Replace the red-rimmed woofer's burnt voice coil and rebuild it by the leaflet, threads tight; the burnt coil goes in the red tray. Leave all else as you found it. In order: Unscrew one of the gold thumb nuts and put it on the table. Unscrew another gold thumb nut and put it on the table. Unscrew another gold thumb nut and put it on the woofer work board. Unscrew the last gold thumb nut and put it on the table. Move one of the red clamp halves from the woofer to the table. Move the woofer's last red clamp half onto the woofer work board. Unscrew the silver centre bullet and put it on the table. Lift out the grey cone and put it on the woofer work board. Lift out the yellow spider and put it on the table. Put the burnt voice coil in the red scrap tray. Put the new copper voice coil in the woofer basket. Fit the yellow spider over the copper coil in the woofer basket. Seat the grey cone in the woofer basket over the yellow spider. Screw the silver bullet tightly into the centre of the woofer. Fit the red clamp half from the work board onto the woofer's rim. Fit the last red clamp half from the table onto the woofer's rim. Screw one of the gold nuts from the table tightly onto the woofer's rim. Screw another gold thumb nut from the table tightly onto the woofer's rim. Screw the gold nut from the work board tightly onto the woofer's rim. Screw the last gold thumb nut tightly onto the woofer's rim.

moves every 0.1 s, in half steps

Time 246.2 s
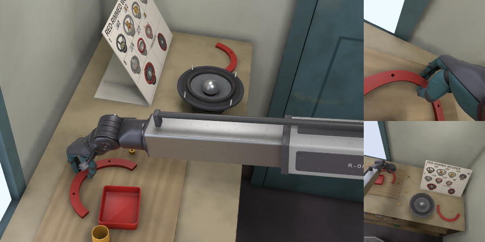C544 R451755462507600498418507557029t514526621i522571623m506569622r492528565l483530556e497698444

hold
hold
R501500503
Ri501500501
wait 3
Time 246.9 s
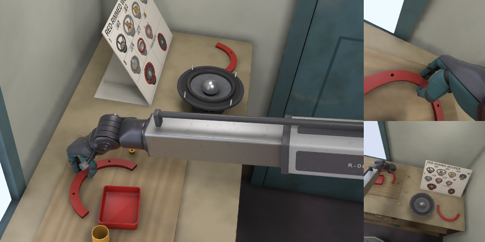C544 R451755462506600498418506557028t514526621i523570624m506569622r492528565l483530556e497698444

R500474500
R500444500i500499499
R501422503i500500499m500501500r500501504l500501504
R501408503t501499500r500501506l500500505
